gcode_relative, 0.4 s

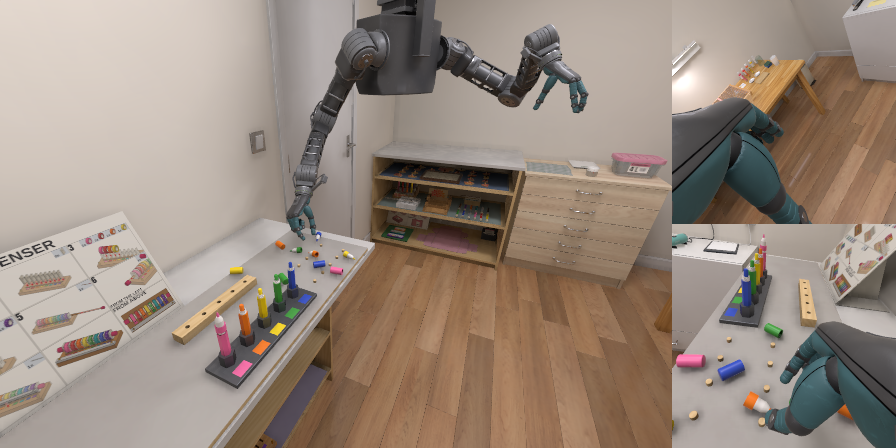R 177 -567 84, 41 12 -91, 27 -96 0, 21, tips 15 22 125, 15 71 125, 6 44 74, -10 40 66. L 543 168 478, 0 0 -100, -100 0 0, 96, tips 15 12 123, 21 -106 124, 4 -106 125, -13 -107 122. Base. Camera 1009 -1004 570, -75 50 -43, 56 83 -1

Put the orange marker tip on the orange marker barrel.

T1 G91 G1 X0.4 Y-0.9 Z-1.8 A0.0 B0.0 C0.0 S20.9
